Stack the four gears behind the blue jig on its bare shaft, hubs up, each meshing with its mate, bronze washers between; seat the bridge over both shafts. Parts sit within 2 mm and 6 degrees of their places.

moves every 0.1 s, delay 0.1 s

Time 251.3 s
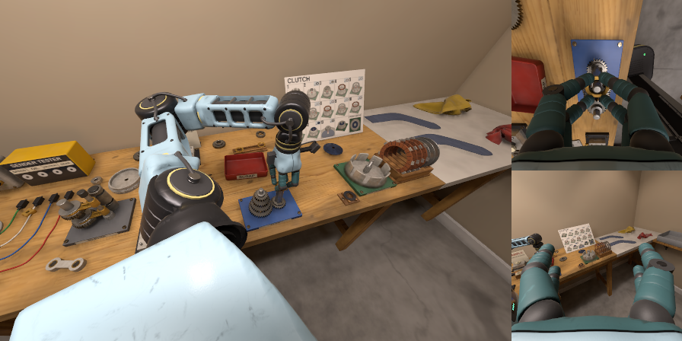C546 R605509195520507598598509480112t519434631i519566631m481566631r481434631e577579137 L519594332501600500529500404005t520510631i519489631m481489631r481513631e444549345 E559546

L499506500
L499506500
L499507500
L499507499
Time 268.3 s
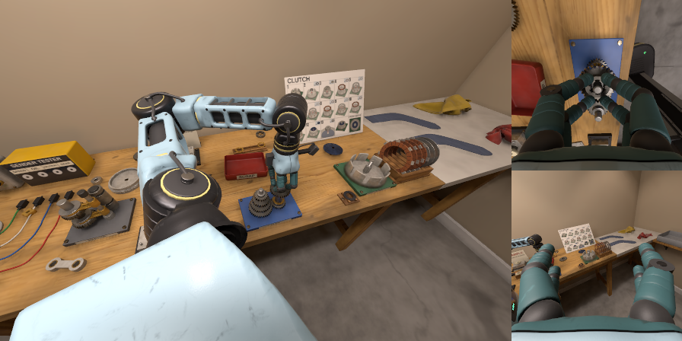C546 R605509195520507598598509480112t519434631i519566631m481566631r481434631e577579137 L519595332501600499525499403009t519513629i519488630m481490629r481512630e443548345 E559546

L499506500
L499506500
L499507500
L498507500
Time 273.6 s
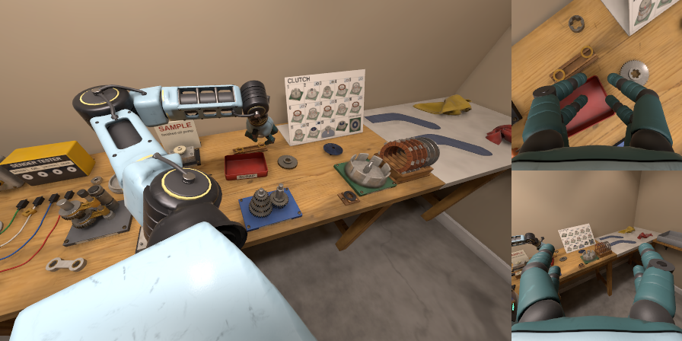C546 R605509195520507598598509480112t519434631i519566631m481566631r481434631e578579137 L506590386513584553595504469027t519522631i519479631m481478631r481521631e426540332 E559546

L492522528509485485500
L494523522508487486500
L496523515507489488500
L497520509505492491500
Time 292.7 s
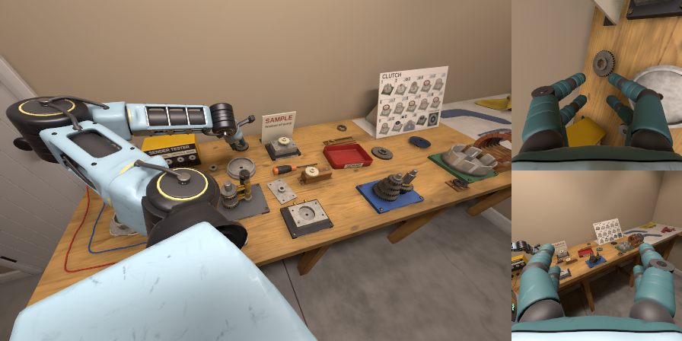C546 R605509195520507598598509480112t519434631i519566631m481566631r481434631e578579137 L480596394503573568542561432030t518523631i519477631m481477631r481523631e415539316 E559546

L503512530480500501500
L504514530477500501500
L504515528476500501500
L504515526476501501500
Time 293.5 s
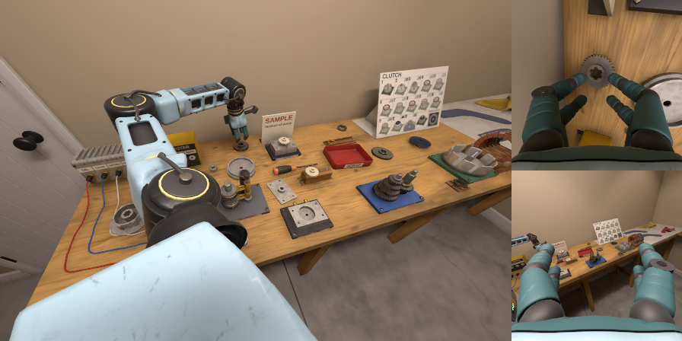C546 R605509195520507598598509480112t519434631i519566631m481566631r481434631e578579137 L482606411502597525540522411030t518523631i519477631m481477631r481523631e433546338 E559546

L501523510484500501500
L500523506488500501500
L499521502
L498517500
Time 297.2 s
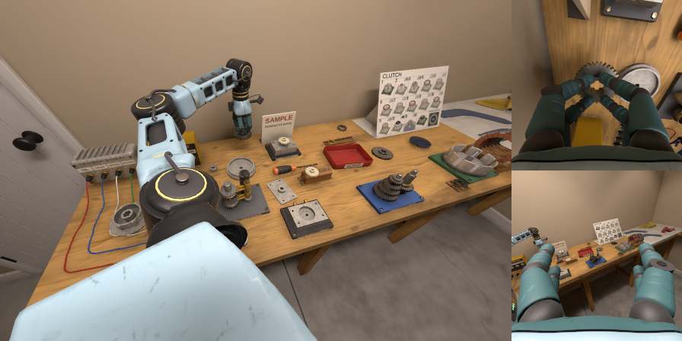C546 R605509195520507598598509480112t519434631i519566631m481566631r481434631e578579136 L487594405500600501537501407005t520510630i519489630m481487630r481513630e443549344 E559546

L526467443499503500500
L527473440499503500500e490499495
L528478438499503500500e493501496
L528482438499503499500
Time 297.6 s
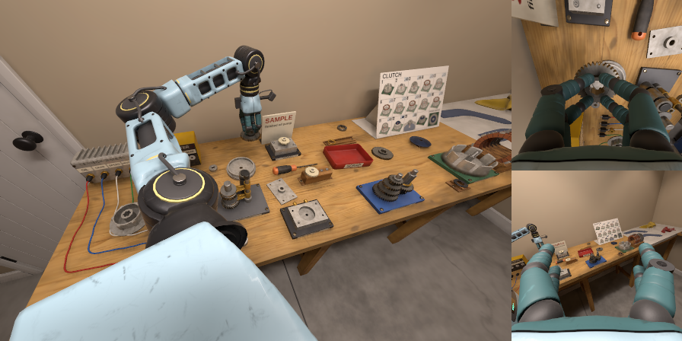C546 R605508195520507598598509480112t519434631i519566631m481566631r481434631e578579136 L496584386499600501534501406005t520510630i519489630m481487630r481513630e437547341 E559546

L528486437499503499500
L528489438
L527492440498502500500
L525494447498502500500
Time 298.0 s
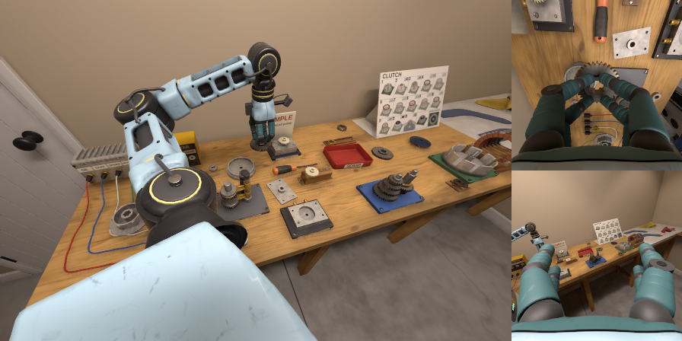C546 R605508195520507598598509480112t519434631i519566631m481566631r481434631e578579137 L506579366500600501531501405005t520510630i519489630m481487630r481513630e437547341 E559546

L521496455
L515497465
L510498475
L505499485
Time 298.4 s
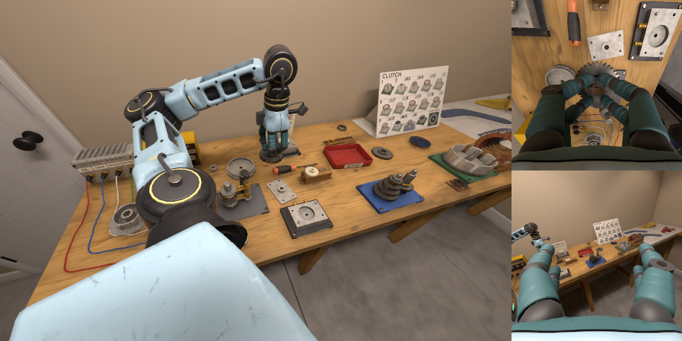C546 R605509195520507598598509480112t519434631i519566631m481566631r481434631e577579137 L513578351500600500529500404005t520510630i519489630m481487630r481513630e440547343 E559546

hold
L500499497500501500500
hold
hold
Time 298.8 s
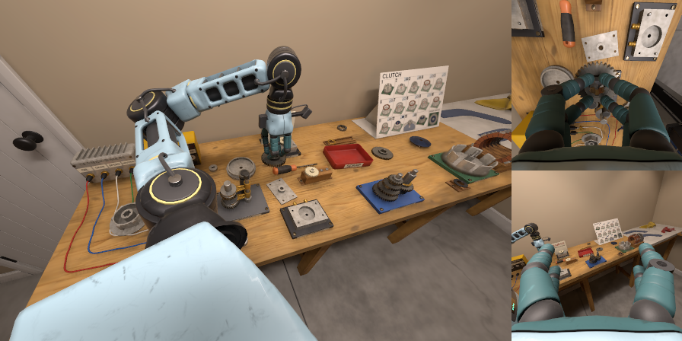C546 R605508195520507598598509480112t519434631i519566631m481566631r481434631e577579137 L514578349500600500529500404005t520510630i519489630m481487630r481513630e442547344 E559546

hold
B504498500
B511494500
B520489500
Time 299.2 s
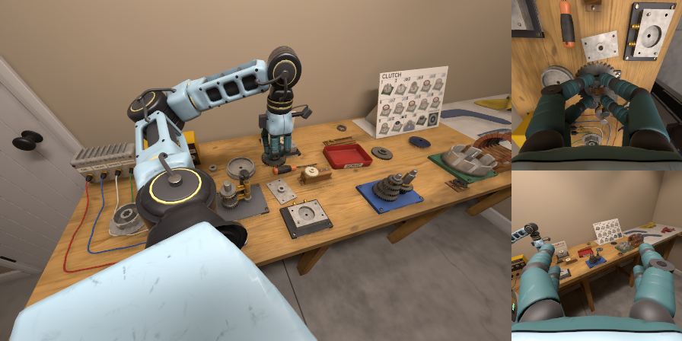C546 R605508195520507598598509480112t519434631i519566631m481566631r481434631e578579137 L514578349500600500529500404005t520510630i519489630m481487630r481513630e442547344 E559546

B528485500
B536481500
B542477500
B548474499
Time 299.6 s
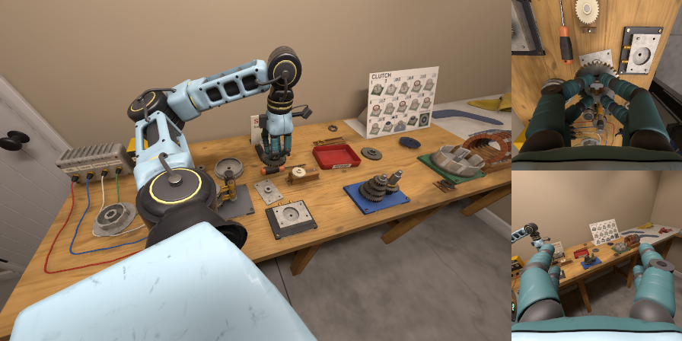C546 R605508195520507598598509480112t519434631i519566631m481566631r481434631e576579136 L514578349500600500529500404005t520510630i519489630m481487630r481513630e440547344 E559546

B553472499
B557470500
B560468500
B561467500
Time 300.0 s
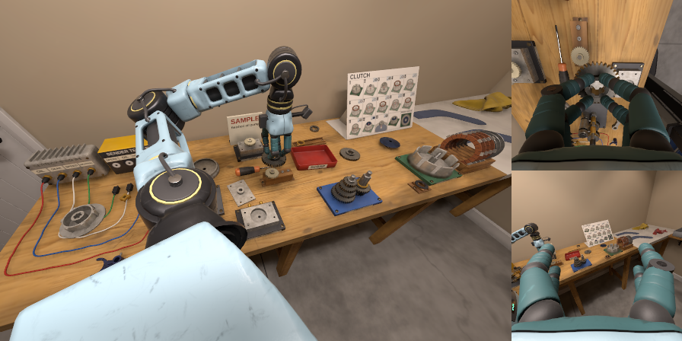C546 R605508195520507598598509480112t519434631i519566631m481566631r481434631e574579136 L514578349500600500529500404005t520510630i519489630m481487630r481513630e439547344 E559546

B562466500
L499498499 B562466500
B561467499
B558469499
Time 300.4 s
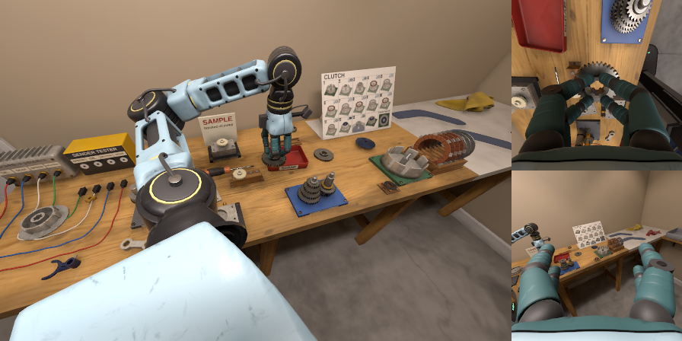C546 R605509195520507598598509480112t519434631i519566631m481566631r481434631e574579136 L514578349500600500529500404005t520510630i519489630m481487630r481513630e438547344 E559546

B555471500
B550473500
B545476500
B538480500
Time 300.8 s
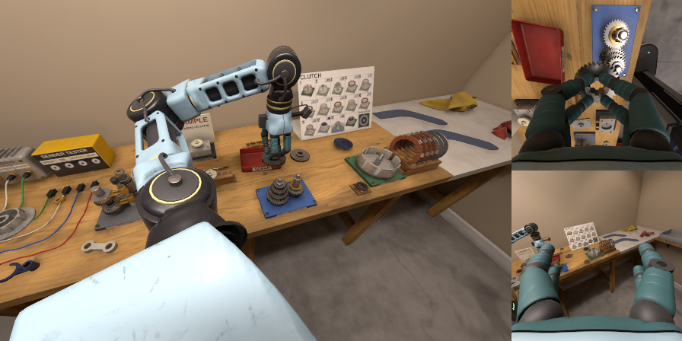C546 R604509195520507598598509480112t519434631i519566631m481566631r481434631e574579136 L514578348499600500529500404005t520510630i519489630m481487630r481513630e438547344 E559546

B531484500
B523488500
B515492500
B507496500
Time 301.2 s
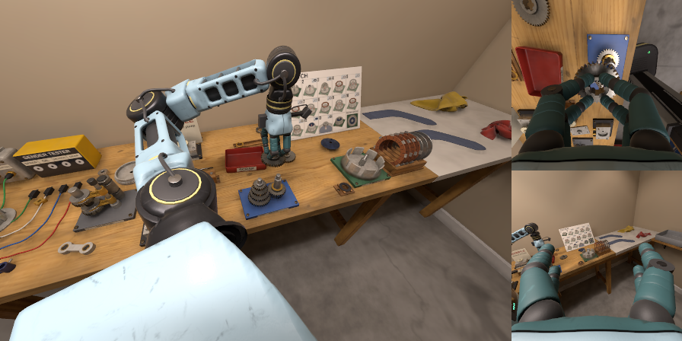C546 R604509194520507598598509480112t519434631i519566631m481566631r481434631e576579137 L513578348499600500529500404005t520510630i519489630m481487630r481513630e440547344 E559546

hold
hold
hold
hold
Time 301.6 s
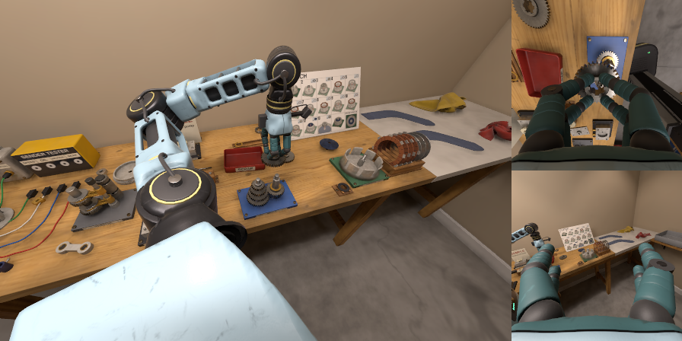C546 R604508194520507598598509480112t519434631i519566631m481566631r481434631e578579137 L514578349500600500529500404005t520510630i519489630m481487630r481513630e442547344 E559546

hold
hold
hold
hold
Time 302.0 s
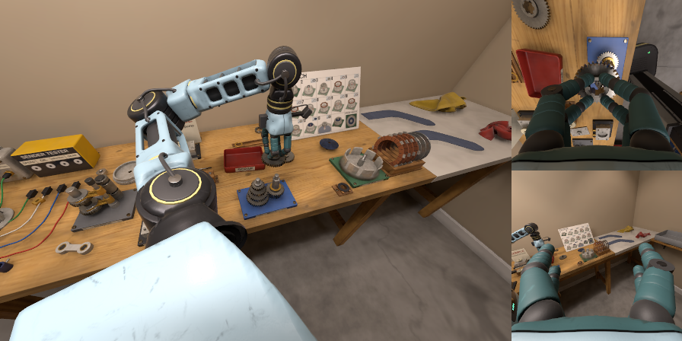C546 R605509195520507598598509480112t519434631i519566631m481566631r481434631e577579137 L514578349500600500529500404005t520510630i519489630m481487630r481513630e442547344 E559546

L501500492
L504503485
L507510480
L507516480500501500500
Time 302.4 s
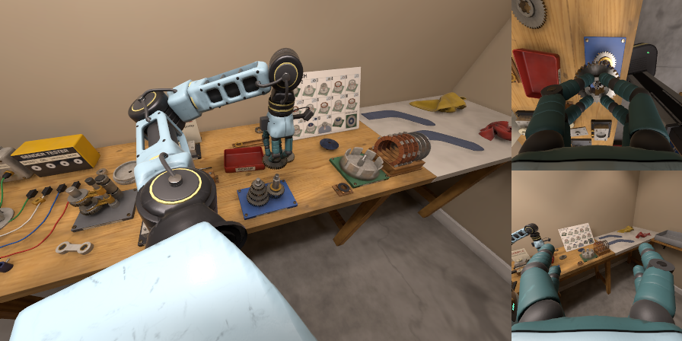C546 R605508195520507598598509480112t519434631i519566631m481566631r481434631e578579136 L515579346500600500529500404005t520510630i519489630m481487630r481513630e442547344 E559546

L504520486
L501519493
L499516498500500499500
L499513499
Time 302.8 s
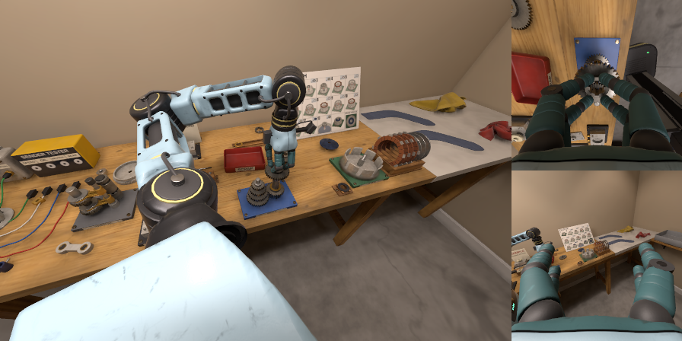C546 R605509195520507598598509480112t519434631i519566631m481566631r481434631e577579137 L517586342499600500528500404005t520510630i519489630m481487630r481513630e442548345 E559546

L499508499
hold
L499500499
hold
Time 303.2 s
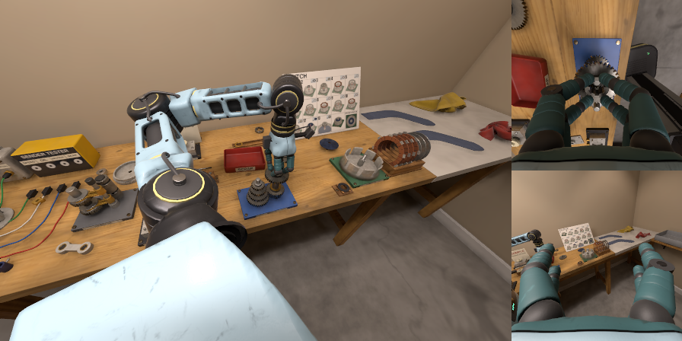C546 R605509195520507598598509480112t519434631i519566631m481566631r481434631e577579137 L517589342500600500528500404005t520510630i519489630m481487630r481513630e441548344 E559546

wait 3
L499500499
L499502499
L500504499
L500504500
L499505500
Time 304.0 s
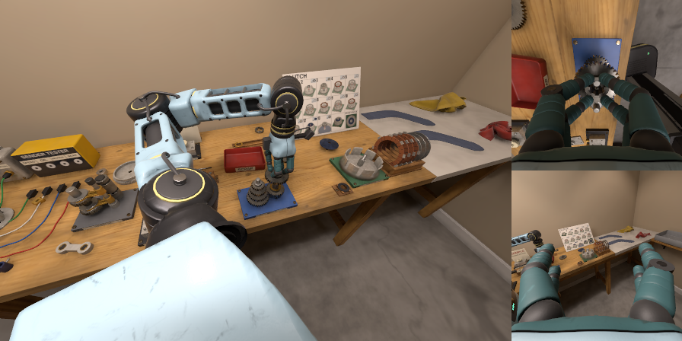C546 R605509195520507598598509480112t519434631i519566631m481566631r481434631e577579137 L517590341500600500528500404005t520510630i519489630m481487630r481513630e441548344 E559546

L499505500
L499505499
L499505499
L499505499
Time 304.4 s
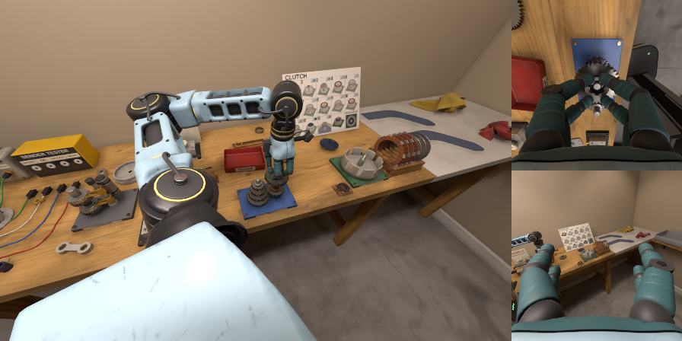C546 R605509195520507598598509480112t519434631i519566631m481566631r481434631e577579137 L517592342500600500528500404005t520510630i519489630m481487630r481513630e441548344 E559546

L499505499
L499505499
L499505499
L499505499
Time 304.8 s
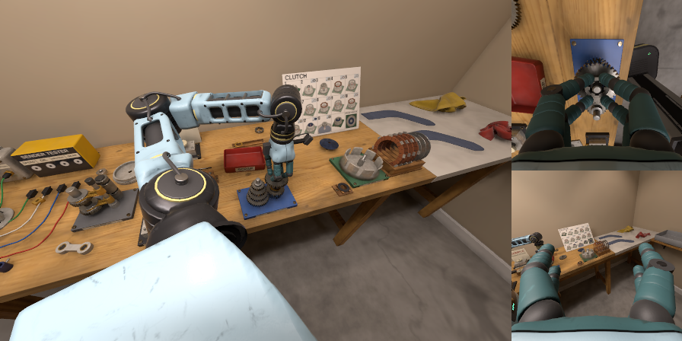C546 R605509195520507598598509480112t519434631i519566631m481566631r481434631e577579137 L517595342500600500528500404005t520510630i519489630m481487630r481513630e440548343 E559546

L499505499
L499506499
L499506499
L499505500
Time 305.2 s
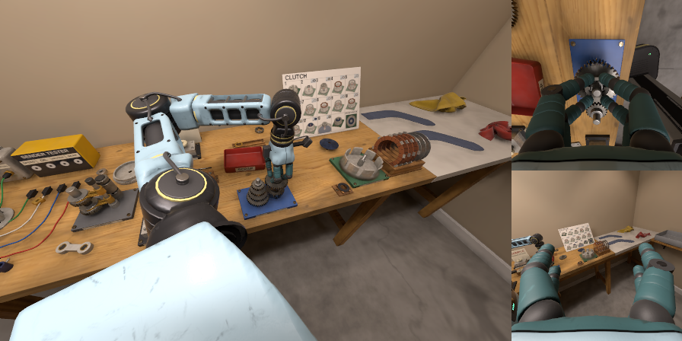C546 R605509195520507598598509480112t519434631i519566631m481566631r481434631e577579137 L517597342500600500528500404005t520510630i519489630m481487630r481513630e440548343 E559546

L499505500
L499505499
L499505499
L499505499
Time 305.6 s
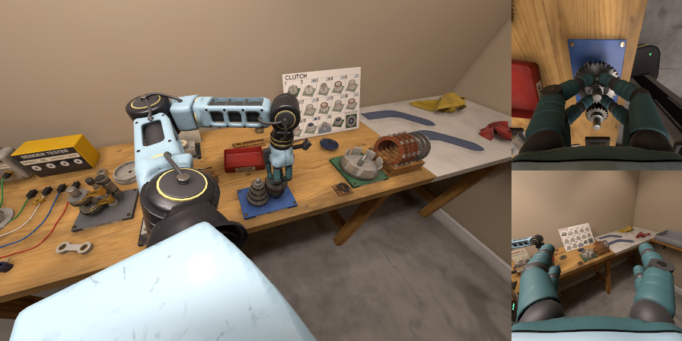C546 R605509195520507598598509480112t519434631i519566631m481566631r481434631e577579137 L517599342500600500528500404005t520510630i519489630m481487630r481513630e440548343 E559546

L499505500
L499505500
L499505499
L499504499
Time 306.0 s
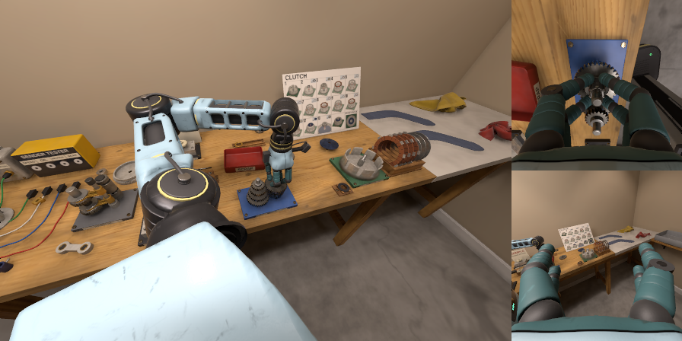C546 R605509195520507598598509480112t519434631i519566631m481566631r481434631e577579137 L517602342500600500528500404005t520510630i519489630m481487630r481513630e440548343 E559546

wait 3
Lt499493497i500513494m500513494r500486494
Lt499500499i500504497m500505497r500495497
Lt499508501i500493500m500495500r500505500
L499498500t499511501i500490501m500491501r500508501
